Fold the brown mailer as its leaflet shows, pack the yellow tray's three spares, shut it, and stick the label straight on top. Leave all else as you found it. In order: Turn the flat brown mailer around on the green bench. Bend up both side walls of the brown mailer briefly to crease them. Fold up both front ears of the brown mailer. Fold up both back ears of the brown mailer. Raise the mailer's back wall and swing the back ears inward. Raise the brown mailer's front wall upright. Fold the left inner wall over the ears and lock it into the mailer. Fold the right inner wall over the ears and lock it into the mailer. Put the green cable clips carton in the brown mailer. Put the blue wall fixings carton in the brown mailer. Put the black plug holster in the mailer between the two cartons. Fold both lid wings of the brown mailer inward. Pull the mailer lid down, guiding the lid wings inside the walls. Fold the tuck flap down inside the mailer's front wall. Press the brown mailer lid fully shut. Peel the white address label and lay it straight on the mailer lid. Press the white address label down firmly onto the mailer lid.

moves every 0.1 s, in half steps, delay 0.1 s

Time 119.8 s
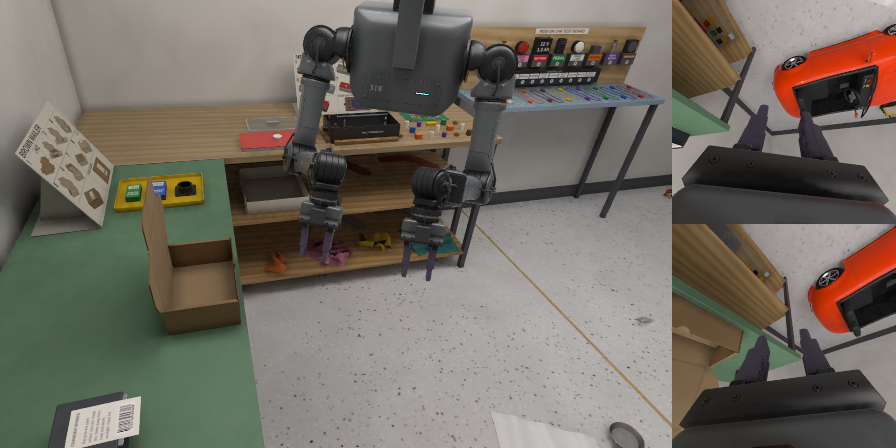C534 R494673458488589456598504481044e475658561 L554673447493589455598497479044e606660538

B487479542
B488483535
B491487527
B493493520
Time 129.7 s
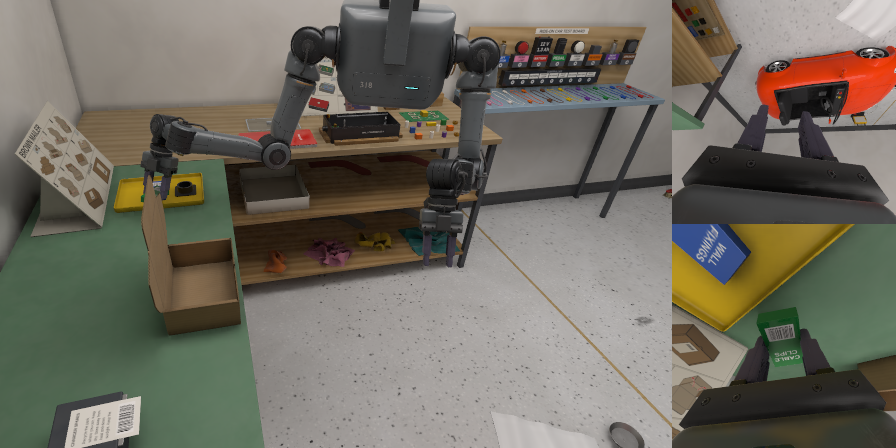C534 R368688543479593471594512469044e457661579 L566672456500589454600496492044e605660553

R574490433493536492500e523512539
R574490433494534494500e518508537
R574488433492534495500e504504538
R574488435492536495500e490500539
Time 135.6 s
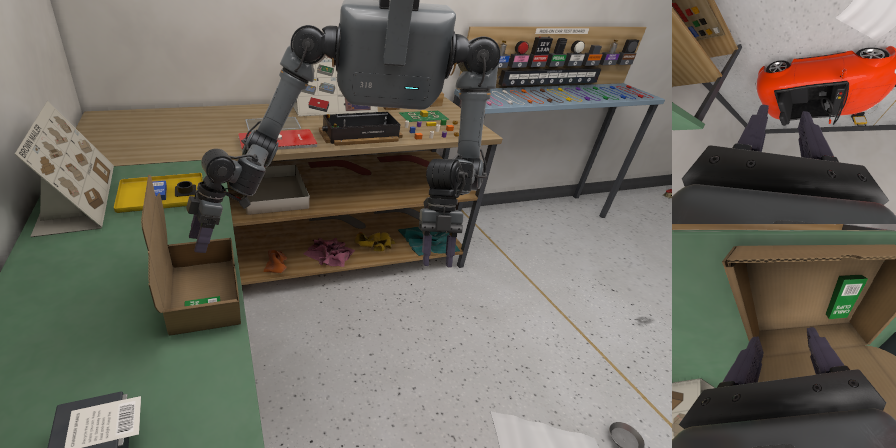C534 R414681484470592476546492412063e444655573 L566672456500589454600497492044e605660553

R474504594500486506500
R472504592502486504500
R470504590504484504500
R465504582506478506500
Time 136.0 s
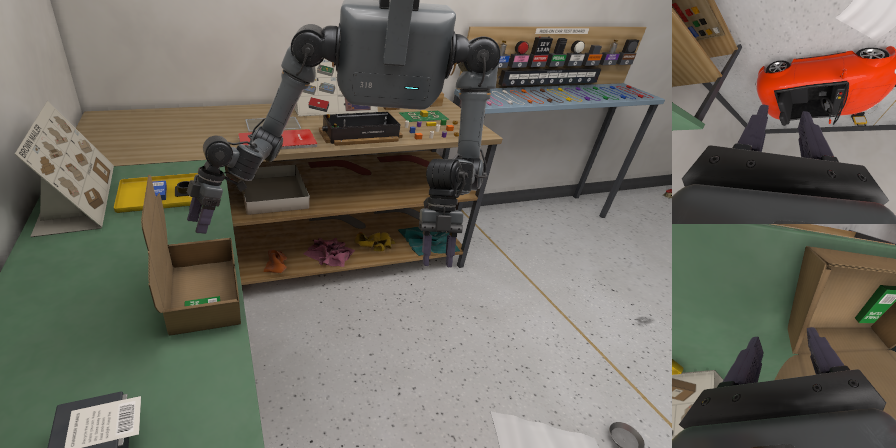C534 R408682502470592474555494417063e446658587 L566672456500589454600497492044e605660553

R459506577508476505500
R455506571508474505500
R450506567508470505500
R448508566507468508500
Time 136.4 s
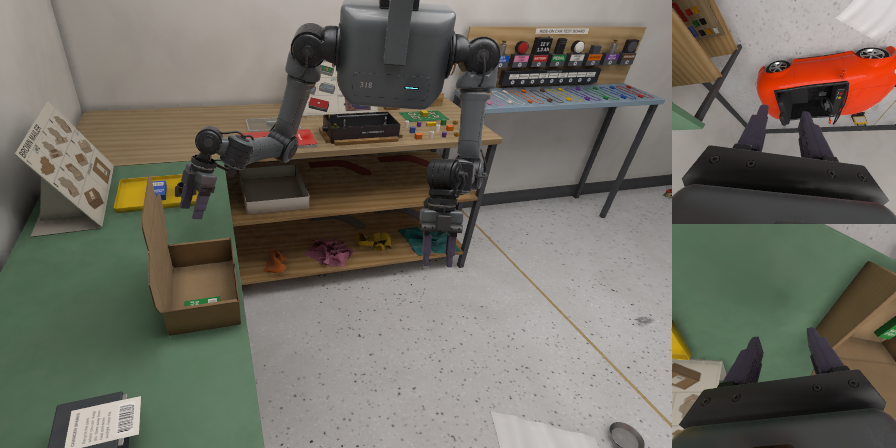C534 R398683521472592473573501431063e461663595 L566672456500589454600497492044e605660553

R448508564507468508500
R450506563507470508500
R446506566507470510500
R446508566509468511500
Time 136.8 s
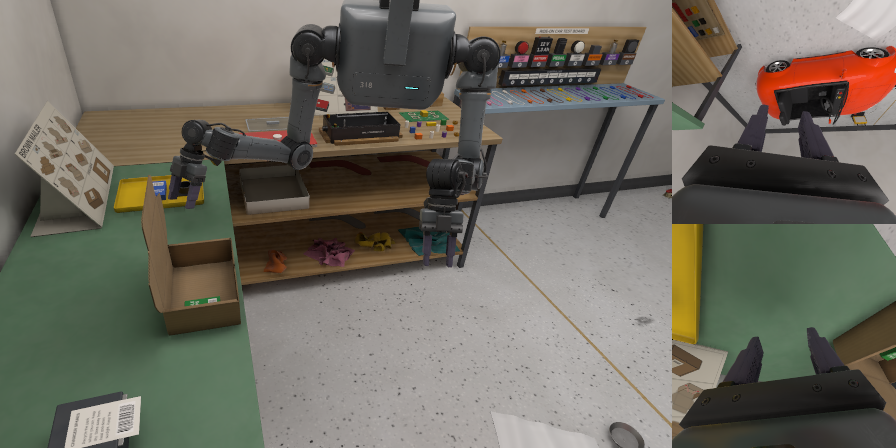C534 R386684535474592470587509451063e472665586 L566672456500589454600497492044e605660553

R448506564509468511500e496496464
R448506564509468511500
R446506566509468511500
R446506566511470511500
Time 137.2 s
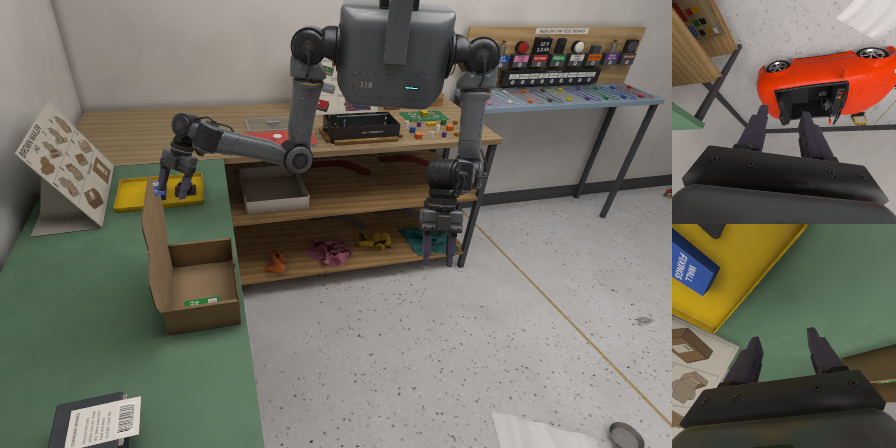C534 R374686550474591469595519475063e470663577 L566672456500589454600497492044e605660553

R448506566513470509500
R448506566512470505500
R450506567512470499500
R454506565512470493500
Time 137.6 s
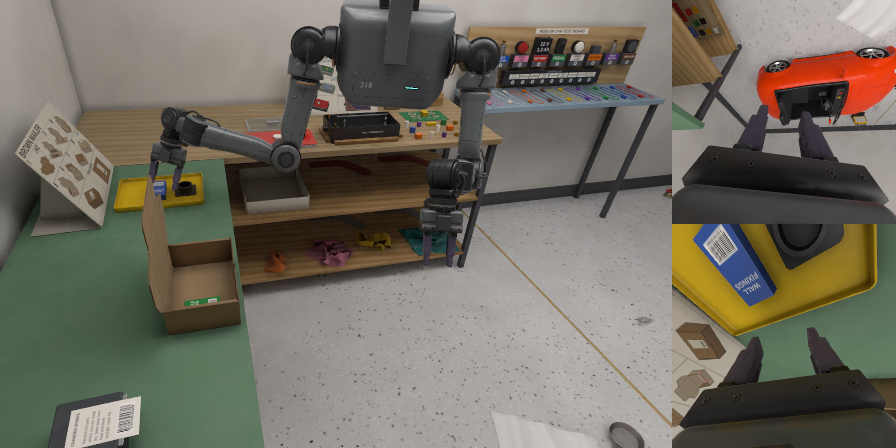C534 R363688565478593471597523499063e460661576 L566672455500589454600497492044e605660553

R456506565511470487500
R458508561509472485500
R461510555507474486500
R476518534503484490500
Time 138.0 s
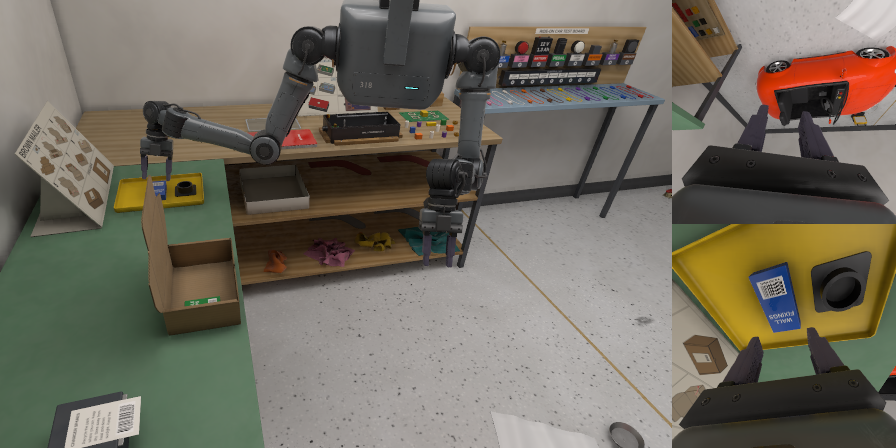C534 R354689578494597475597512522063e444656582 L566672456499589454600497492044e605660553

R493524514502494494500
R502518502
R502506500502500498500
hold
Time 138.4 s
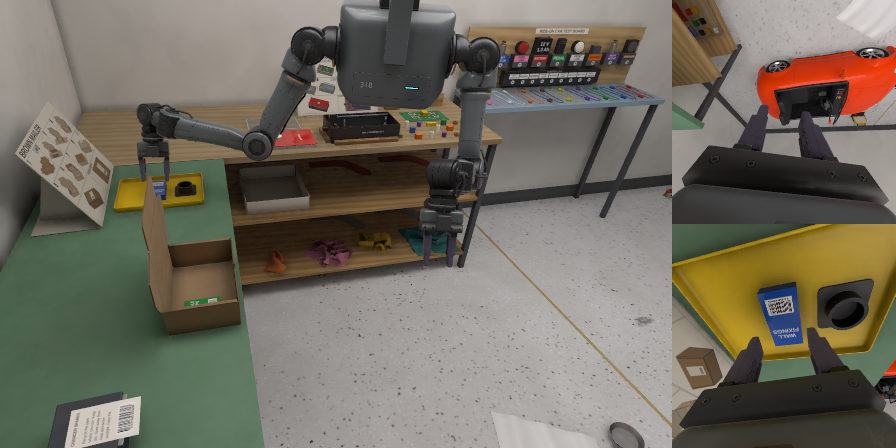C534 R353693580498597475596508525063e441655583 L566672455500589454600496492044e605660553

hold
hold
hold
R498514502500500494500
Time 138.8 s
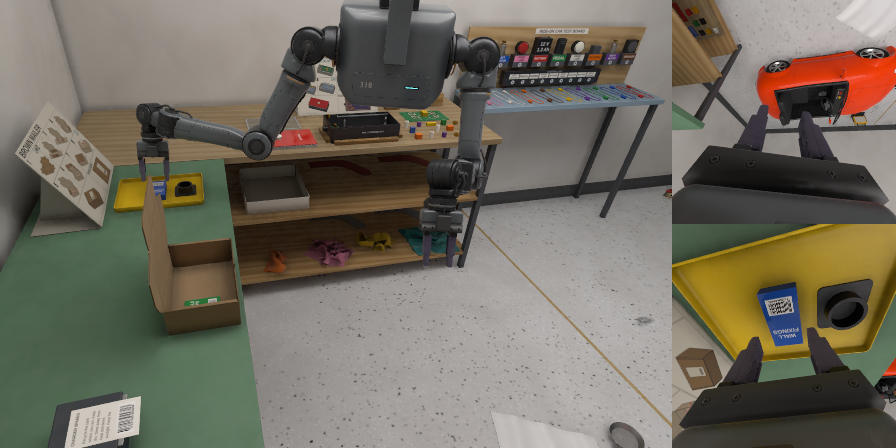C534 R353693580498597476596508525063e441655583 L566672456500589454600496492044e605660553

R496528506499498488500
R496540506499496488500
R498546504499498492500
R500540502
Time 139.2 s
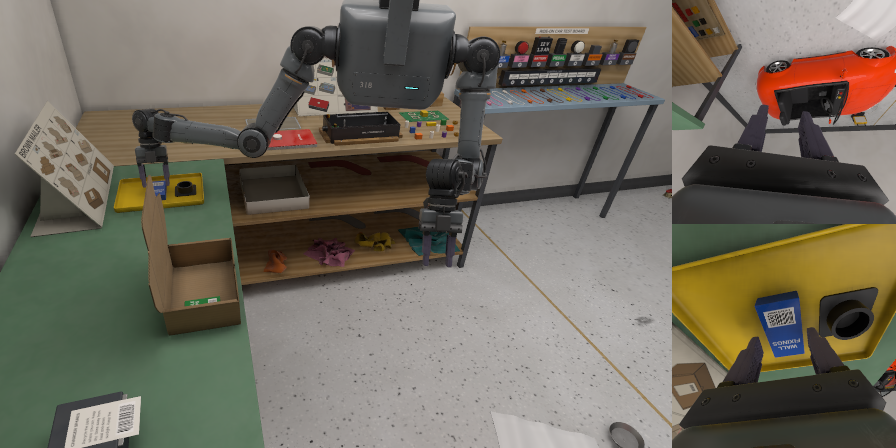C534 R352701581507597475596500527063e437653583 L566672456500589454600497492044e605660553

R500528500
R500514500
hold
hold
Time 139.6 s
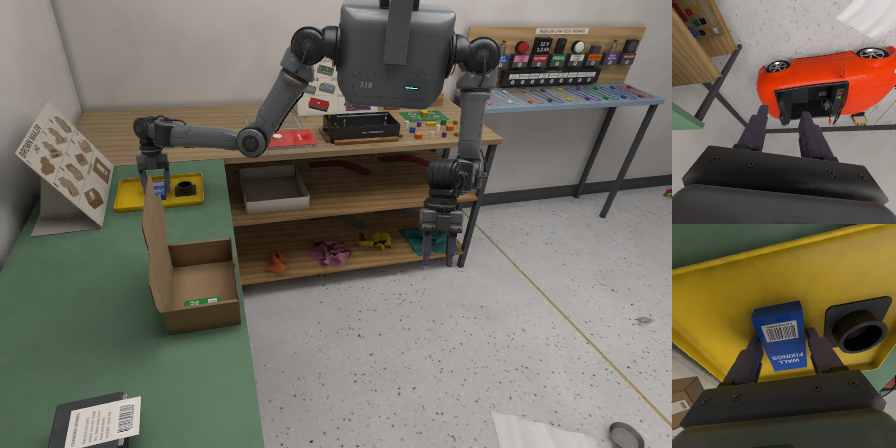C534 R352705581507597475596500527063e437653582 L566672456500589454600496492044e605660553

R502500500500500500495
hold
R500500500
hold
hold
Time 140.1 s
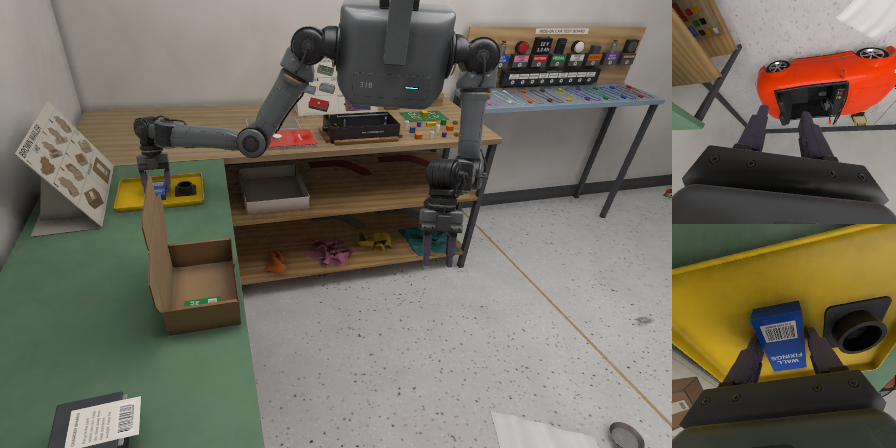C534 R352705581507597475596500527058e437653582 L566672456500589454600496492044e605660553

R500500500500500500495
hold
R500500500500500500495
hold
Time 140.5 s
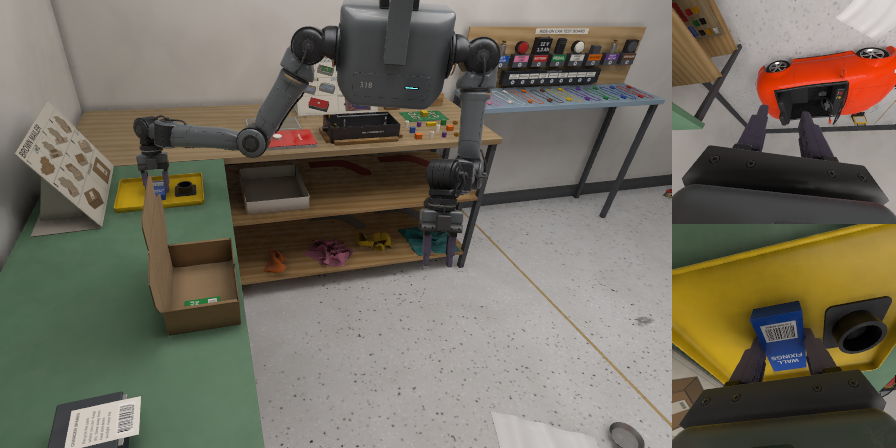C534 R352705581507597475596500527051e437653582 L566672456500589454600496492044e605660553

hold
hold
R500500500500500500495
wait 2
R498484500500500506500
R498468498501500512500
R500454494499504518500
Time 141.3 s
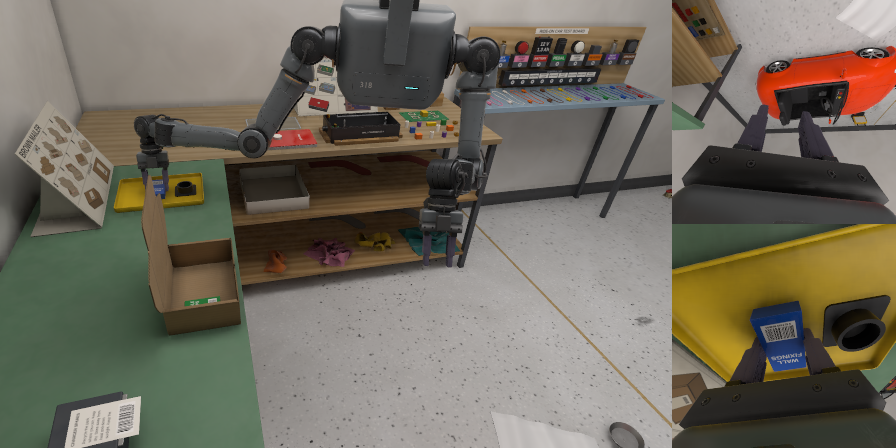C534 R352701581502597476596505527051e439654582 L566672456500589454600496492044e605660553

R507448486497508522500
R520458465495516522500
R535474446493524518500
R546484435491530513500e571522475
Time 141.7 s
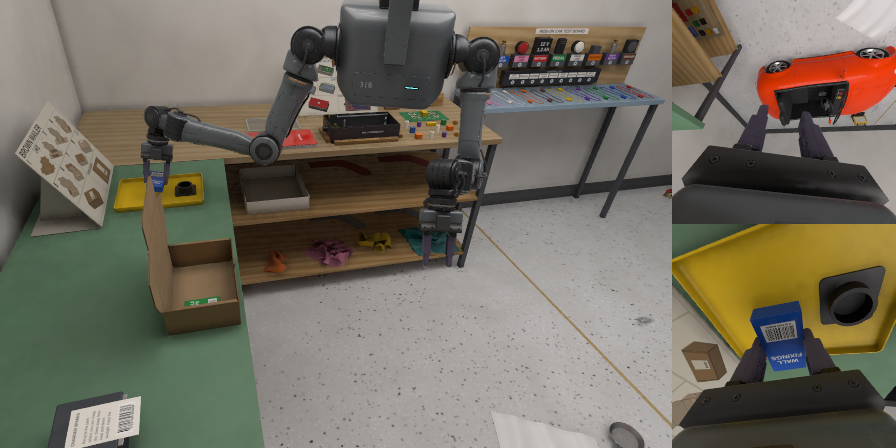C534 R356692574483595473597521514051e452659577 L566672456500589454600496492044e605660553

R552488431488532505500
R552488431488532499500
R552488431490532493500
R554490430489532491500
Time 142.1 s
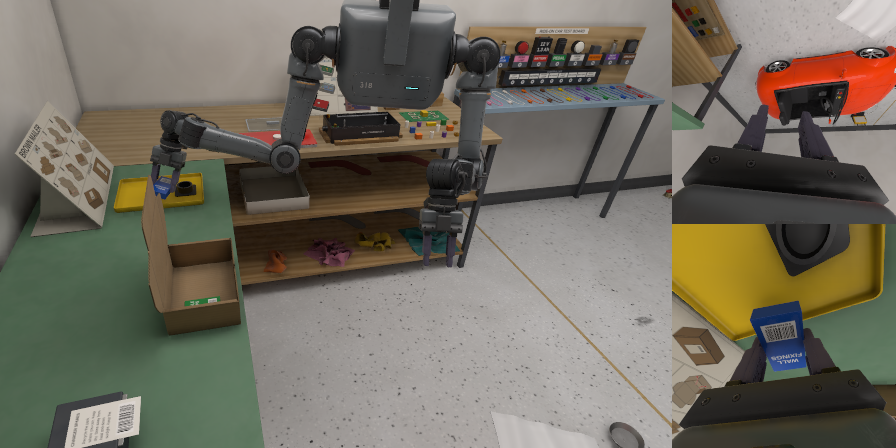C534 R367690560476593471597523491051e463662574 L566672456500589454600496492044e605660553

R556490430489532491500
R556490430489532491500
R554490432491532489500
R554490432493532488500
